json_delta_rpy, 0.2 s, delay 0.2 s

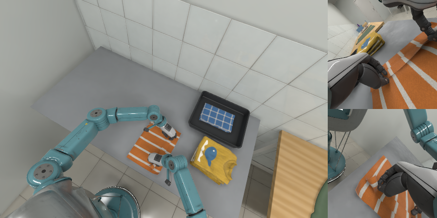R 480 57 806, 1 -2 -100, -39 92 -2, 0, tips 14 45 121, 21 57 124, 4 53 123. L 638 124 800, 2 -5 -100, -39 92 -6, 7, tips 15 -36 124, 21 -59 125, 4 -56 125. Base. Camera 383 -37 1692, 35 33 -88, 77 -63 7

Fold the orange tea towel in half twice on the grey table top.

{"right": {"grip": 0.01}, "left": {"position": {"x": 0.0, "y": 0.1, "z": 0.7}, "grip": 0.13}}
